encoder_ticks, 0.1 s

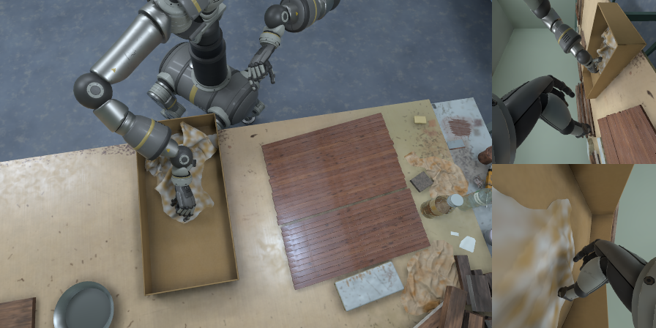R joints 88 95 -116 106 9 -54 59, 409 -631 14, -16 -66 -73, 97 -24 0, 38, tips 12 5 105, 12 73 106, 5 37 62, -8 34 55, -18 33 49. L joints 72 18 -72 131 32 -55 -14, 424 -173 226, 65 -43 -62, 36 90 -24, 39, tips 13 -4 104, 13 -74 105, 5 -37 62, -8 -34 55, -18 -33 50. Torso joints 236. Camera 705 -681 1123, -18 27 -95, 81 58 1
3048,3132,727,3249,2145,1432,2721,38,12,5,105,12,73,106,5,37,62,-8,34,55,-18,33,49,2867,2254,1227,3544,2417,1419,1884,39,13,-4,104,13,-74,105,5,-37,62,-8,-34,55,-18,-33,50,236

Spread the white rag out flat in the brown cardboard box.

3045,3136,725,3255,2140,1431,2726,27,13,11,105,13,67,106,5,37,59,-8,34,52,-17,33,47,2868,2252,1226,3543,2417,1418,1884,39,13,-3,104,13,-74,105,5,-37,62,-8,-34,55,-18,-33,49,236
